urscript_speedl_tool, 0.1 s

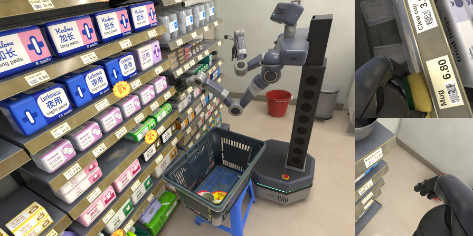R 405 566 1825, -23 97 -4, 34 11 93, 96, tips 15 -12 123, 21 106 124, 4 106 125, -13 107 122, -28 104 102. L -101 609 1381, -86 51 -2, 4 4 -100, 27, tips 16 -24 123, 21 -65 125, 4 -66 125, -12 -61 122, -28 -63 109. Camera 1508, -7 51 86, 99 14 0

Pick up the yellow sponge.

speedl(in_tool([0.000, 0.000, 0.000, 0.00, 0.00, 0.00]), a=5) # right
rq_move(0) # right
set_thumb([0.000, 0.000, 0.000]) # right
set_index([0.000, 0.000, 0.000]) # right
set_middle([0.000, 0.000, 0.000]) # right
set_ring([0.000, 0.000, 0.000]) # right
set_little([0.000, 0.000, 0.000]) # right
speedl(in_tool([-0.014, -0.054, -0.051, 0.07, 0.00, 0.04]), a=5) # left
rq_move(217) # left
set_thumb([-0.010, 0.040, 0.000]) # left
set_index([-0.005, -0.016, 0.001]) # left
set_middle([0.000, 0.000, 0.000]) # left
set_ring([0.000, 0.000, 0.000]) # left
set_little([0.000, 0.009, 0.000]) # left
